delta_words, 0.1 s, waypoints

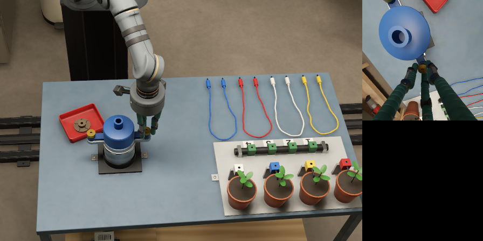R -2 1486 1027, 1 100 0, -42 0 91, 25. Camera 1634, 6 81 58, 100 -7 0

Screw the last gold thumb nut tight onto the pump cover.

R right 0 cw 1 close 6
